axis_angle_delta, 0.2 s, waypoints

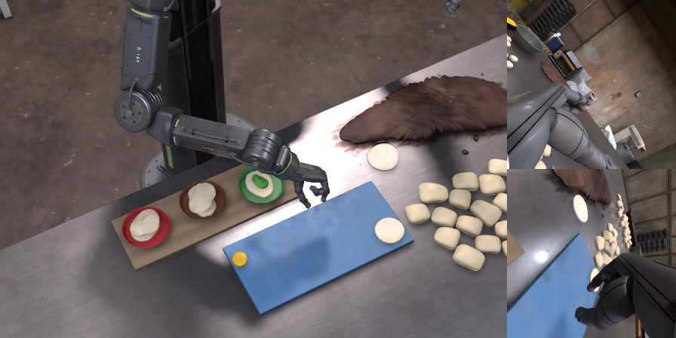R 530 -230 90, 45 -20 -87, 40 92 0, 15, tips 13 21 104, 13 59 106, 5 37 62, -8 34 56, -18 33 50. L 515 165 424, 25 -96 10, -96 -24 10, 81, tips 13 10 103, 18 -89 104, 3 -89 105, -11 -90 102, -24 -88 86. Camera 1119 -1091 1693, -38 43 -82, 75 66 -1

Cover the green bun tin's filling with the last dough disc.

right position: 5.9 3.5 -0.2; rotation: -0.28 -0.86 0.43 1.2; gripper: 1.5; thumb: 0.0 0.0 0.0; index: 0.0 0.0 0.0; middle: 0.0 0.0 0.0; ring: 0.0 0.0 0.0; little: 0.0 0.0 0.0
left position: 0.0 0.0 0.0; rotation: -0.29 -0.86 -0.42 0.1
